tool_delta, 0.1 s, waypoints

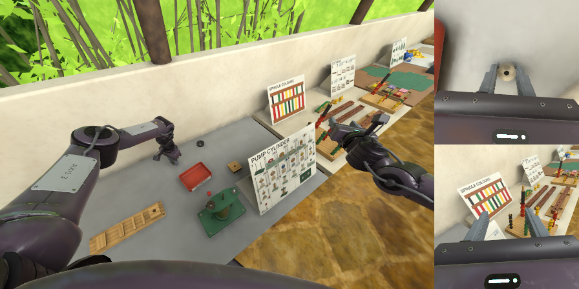R 478 353 436, 34 17 93, 94 0 -34, 61. L -253 695 492, 0 100 0, -87 0 49, 31. Base. Camera 710, 0 74 67, 100 0 0

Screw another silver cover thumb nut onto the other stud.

R500500500500500500500 L500500491500499501489 B500500500
